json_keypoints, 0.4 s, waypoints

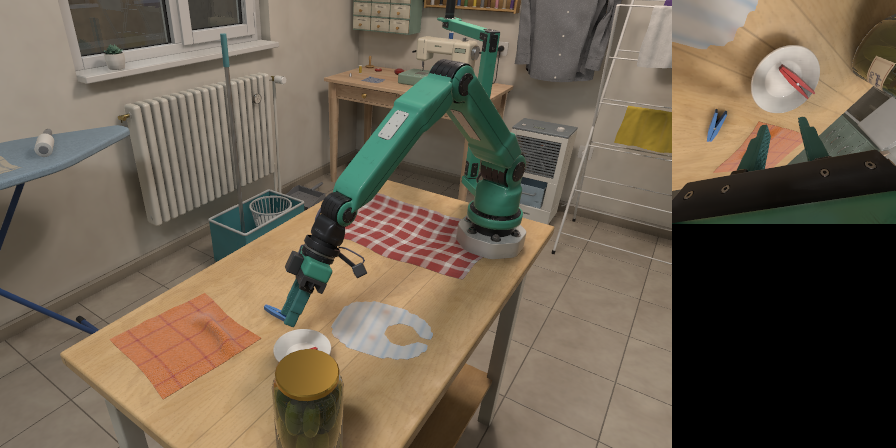R 557 320 82, 47 27 -84, -6 96 27, 40. Camera 584 1046 673, -14 -87 -48, -99 15 0
{"arm": {"points": [500.2, 287.8, 182.3, 558.6, 291.4, 73.3, 554.8, 349.1, 89.8]}}

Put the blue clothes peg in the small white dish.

{"arm": {"points": [528.8, 258.5, 183.3, 538.7, 244.8, 60.8, 569.1, 295.3, 72.3]}}
